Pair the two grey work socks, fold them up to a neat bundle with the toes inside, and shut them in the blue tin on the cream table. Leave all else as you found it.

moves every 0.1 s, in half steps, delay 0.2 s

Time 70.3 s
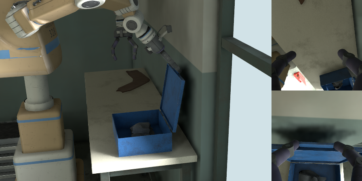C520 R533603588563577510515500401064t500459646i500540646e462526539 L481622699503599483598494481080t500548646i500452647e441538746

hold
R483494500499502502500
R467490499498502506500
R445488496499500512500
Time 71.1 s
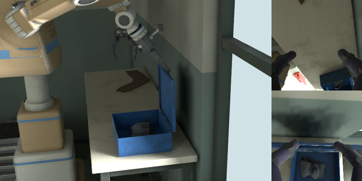C520 R518602586555583508515500401064t500459646i500540646e458522536 L481622699503599483598494481080t500548646i500452647e441538746

R404524487497502522500e491494492
R404534487496502524500e497502493
R410544489496500524500e504510498
R415556490497500525500e510518500
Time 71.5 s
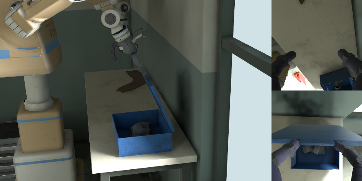C520 R498608583541591506514500401064t500459646i500540646e455520533 L481622699503599483598494481080t500548646i500452647e441538746

R418564492497500525500e518538498
R428572492496500524500e524552500
R437578493496500524500e527558504
R446584494497500522500e526558511
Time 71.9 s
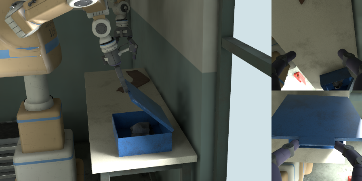C520 R479624581523597503515500401064t500459646i500540646e458527533 L481622699503599483598494481080t500548646i500452647e441538746

R459582496498500520500e523564509
R468578497497500518500e520570506
R477572499497500518500e516564509
R484562499497500515500
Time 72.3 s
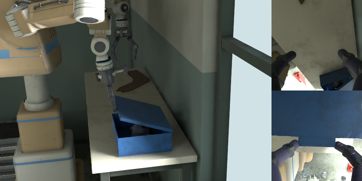C520 R471640580510599501515500401064t500459646i500540646e463541534 L481622699503599483598494481080t500548646i500452647e441538746

R490548500499500512500
R494534501500500507500
R497518501499500504500t500511499i500483498
R497506501t500504500i500494500
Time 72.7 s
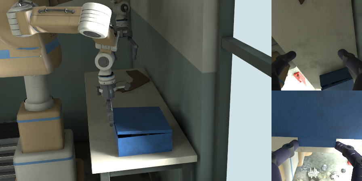C520 R469652579501600500515500401064t500459646i500540646e465550536 L481622699503599483598494481080t500548646i500452647e441538746

R497502501t500499500i500501500
Rt500497500i500503500
Rt500495500i500505500
Rt500491500i500509500
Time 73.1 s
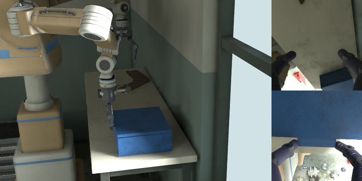C520 R469653579500600500515500401068t500457646i500542647e466551537 L481622699503599483598494481080t500548646i500452647e441538746

R497496501t500493500i500507500
Ri500504500
hold
hold
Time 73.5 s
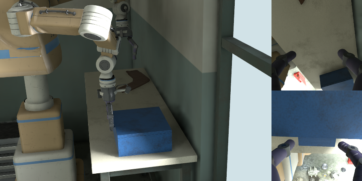C520 R469653579500600500515500401084t500449646i500550647e466551537 L481622699503599483598494481080t500548646i500452647e441538746

R497470501
R500440500
R502416501
R504402501t500501500
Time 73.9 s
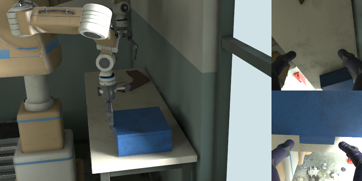C520 R469647579500600500515500401084t500449646i500550647e465547535 L481622699503599483598494481080t500548646i500452647e441538746

R509392501
R509396501e479432495
R505432503
R501474503
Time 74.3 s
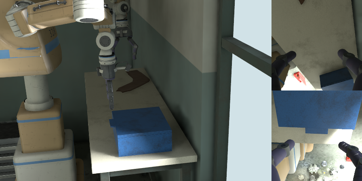C520 R471624579501600500515500401083t500450646i500550647e460533533 L481622699503599483598494481080t500548646i500452647e441538746

R499496502
hold
hold
hold
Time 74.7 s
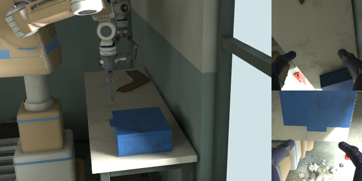C520 R471623580500600500515500401083t500450646i500550647e460531533 L481622699503599483598494481080t500548646i500452647e441538746

hold
hold
hold
hold
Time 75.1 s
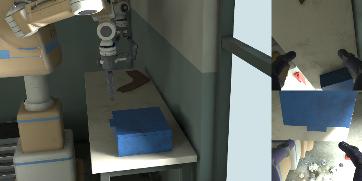C520 R471623580500600500515500401083t500450646i500550647e460531533 L481622699503599483598494481080t500548646i500452647e441538746

hold
hold
hold
hold
